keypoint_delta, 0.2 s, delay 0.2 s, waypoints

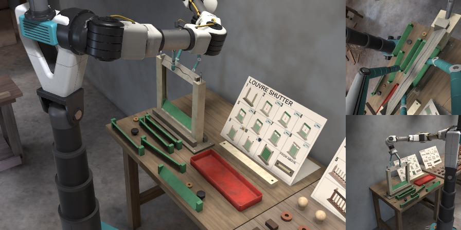R 20 881 1647, -41 87 -29, 71 50 49, 70, tips 0 -16 200, 46 28 200, -46 28 200. Base. Camera 1206, 0 56 83, 100 0 0

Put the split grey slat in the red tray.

R500498500505504503495496497t500510500i500499500m500499500 B500500500
